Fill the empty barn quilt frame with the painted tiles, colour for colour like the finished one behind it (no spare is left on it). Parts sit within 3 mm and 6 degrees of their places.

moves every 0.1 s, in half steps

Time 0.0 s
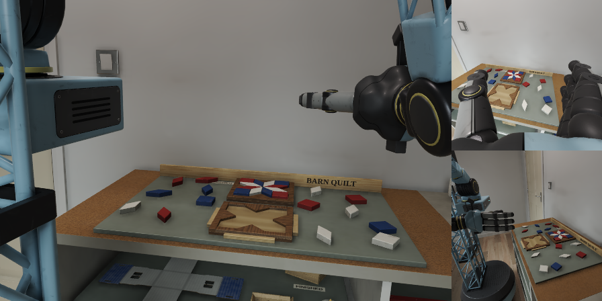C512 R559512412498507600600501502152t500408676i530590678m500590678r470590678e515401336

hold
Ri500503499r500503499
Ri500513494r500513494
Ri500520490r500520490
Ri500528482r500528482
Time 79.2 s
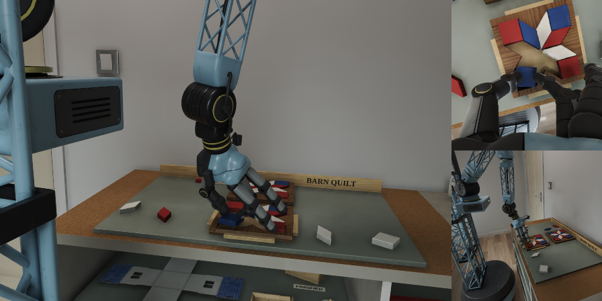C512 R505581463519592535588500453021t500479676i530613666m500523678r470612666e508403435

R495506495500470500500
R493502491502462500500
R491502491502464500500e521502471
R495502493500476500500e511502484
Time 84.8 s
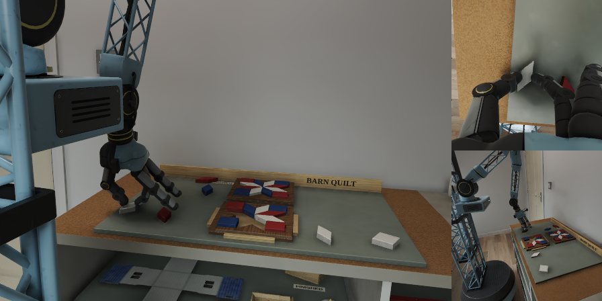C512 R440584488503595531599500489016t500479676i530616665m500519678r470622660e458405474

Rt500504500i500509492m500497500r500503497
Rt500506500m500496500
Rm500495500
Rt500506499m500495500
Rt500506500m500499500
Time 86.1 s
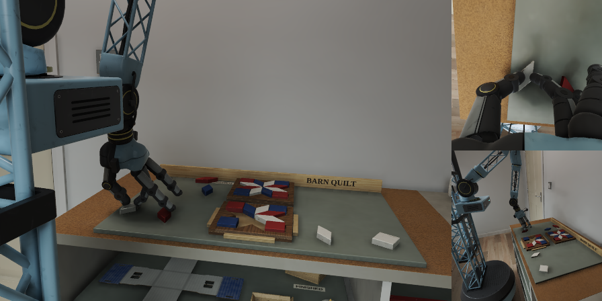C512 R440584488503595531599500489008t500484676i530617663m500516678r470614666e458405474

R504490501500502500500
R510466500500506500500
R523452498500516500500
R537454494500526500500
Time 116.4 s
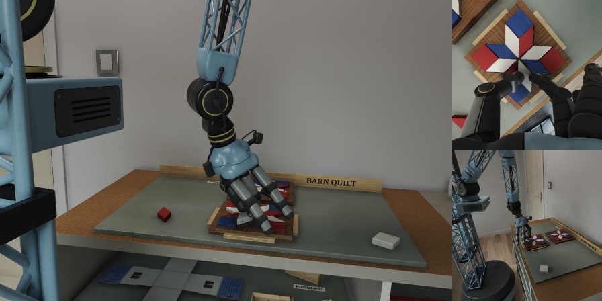C512 R514579464532592522557500418008t500483676i530614666m500514678r470613665e506401436

R496512499
R498510498
hold
hold
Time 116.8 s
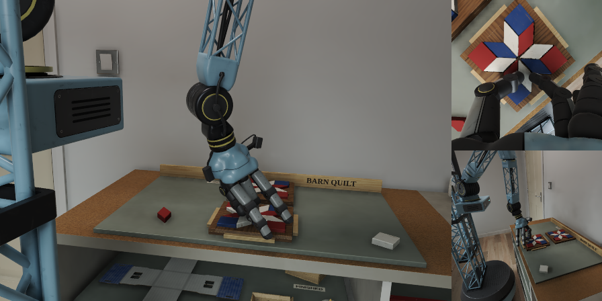C512 R514581463531592522557500418008t500483676i530614666m500514678r470613665e507403436

hold
hold
Rt500499500i500503498m500499499r500503499
Rt500493500i500507494m500507500r500507495
Rt500488500i500510492m500513500r500510492
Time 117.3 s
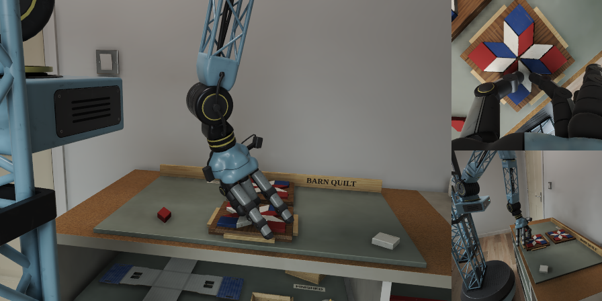C512 R514581463532592522557500418009t500482676i530618663m500515678r470618663e507403436

Ri500505495
Rt500491500r500503497
Rt500496500i500505496r500503497
Ri500505496
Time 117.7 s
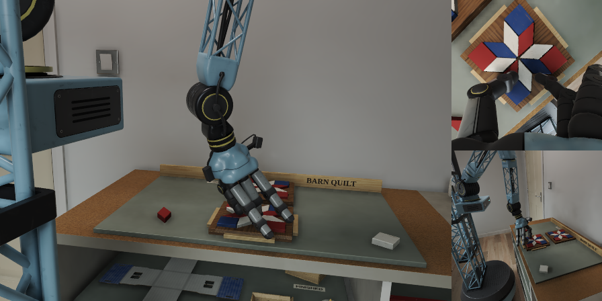C512 R514581463532592522557500418032t500471676i530619662m500527678r470617664e507403436

R500496500r500504497
R498474500i500504496r500505496
R492448499
R475426494500500498500r500505496
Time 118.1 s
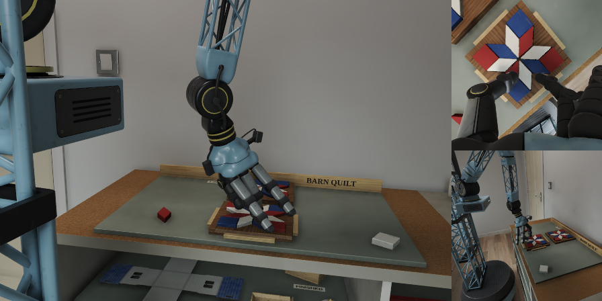C512 R513576463531592522557500418033t500471676i530624658m500527678r470620661e503398434

R459422489r500505496
R467448491500500498500
R486480496
hold
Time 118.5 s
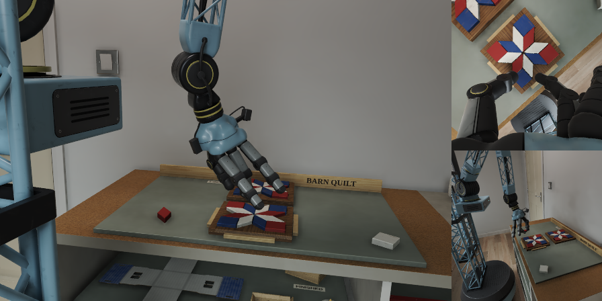C512 R508565461533592522557500418033t500471676i530625657m500527678r470624657e494388431

hold
hold
hold
Re512502500
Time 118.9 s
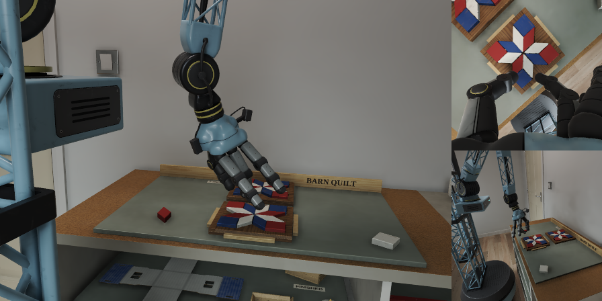C512 R508565462533592522557500418033t500471676i530625657m500527678r470625657e494388431

Re521502505
Re526502512
Re530504517
R500502500e534504518
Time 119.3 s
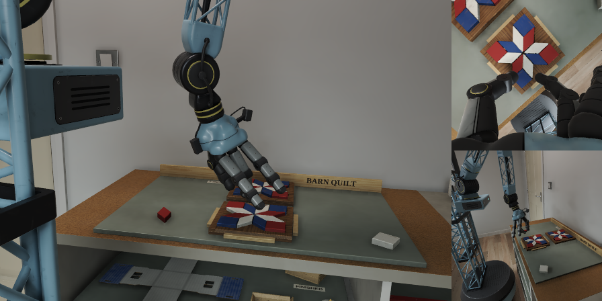C512 R508565462533592522557500418033t500471676i530625657m500527678r470625657e498388433

Re536506518
Re536506518
Re533506520
Re531506519
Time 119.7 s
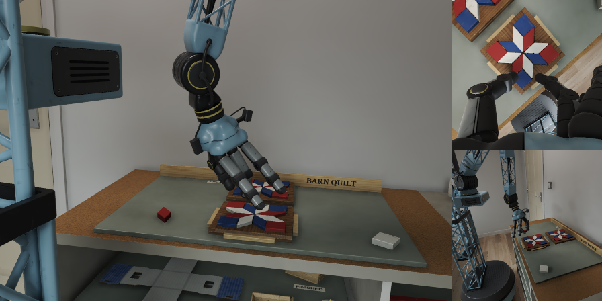C512 R508566462533592522557500418033t500471676i530625657m500527678r470625657e505389437

Re530506517
Re526504514
Re520504511
Re517502509
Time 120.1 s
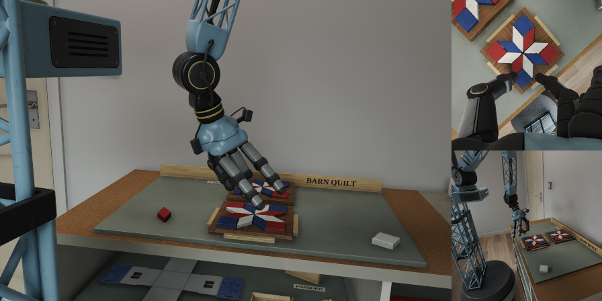C512 R508566462533592522557500418033t500471676i530625657m500527678r470625657e511390440

Re513502508
R500498500
Re504498503
hold
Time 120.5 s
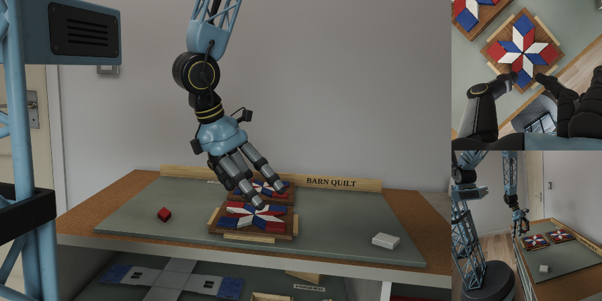C512 R508566462533592522557500418033t500471676i530625657m500527678r470625657e512390441

hold
hold
hold
R477478492502500498500
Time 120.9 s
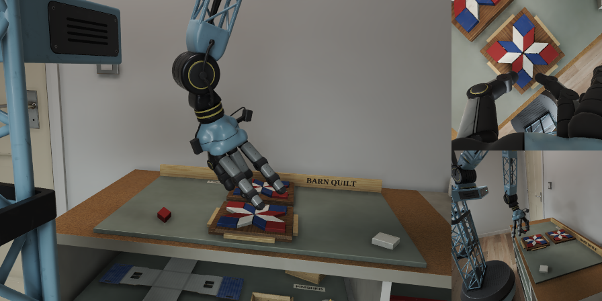C512 R508565462533592522557500418033t500471676i530625657m500527678r470625657e512390441

R454462486503500496500
R450466486
R463484490500500498500
R483496495
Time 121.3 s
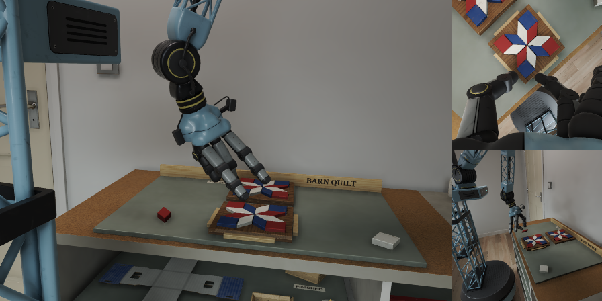C512 R499560459534591523557500418033t500471676i530625657m500527678r470625657e509386442

hold
hold
hold
hold
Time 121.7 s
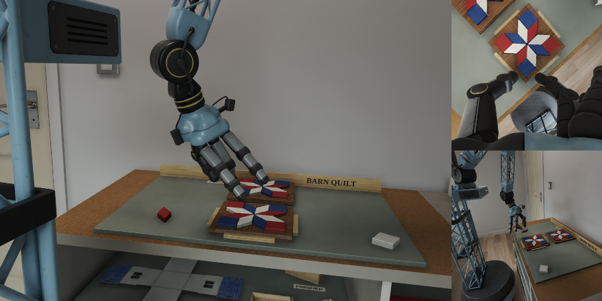C512 R499560459534591523557500418033t500471676i530625657m500527678r470625657e509386443

hold
R500500500
hold
hold
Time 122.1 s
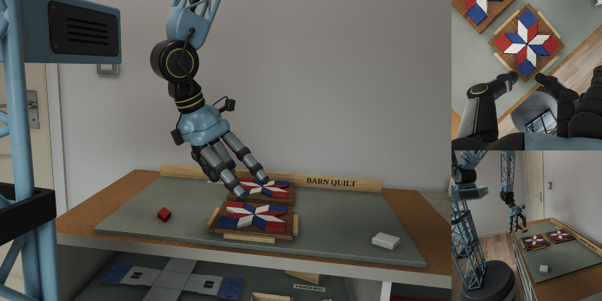C512 R499560459534591523557500418033t500471676i530625657m500527678r470625657e509386443

hold
hold
hold
hold
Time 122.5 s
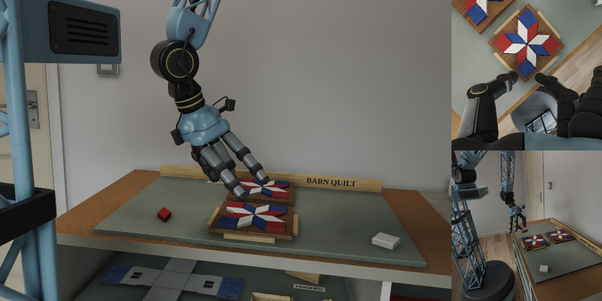C512 R499560459534591523557500418033t500471676i530625657m500527678r470625657e509386443

done
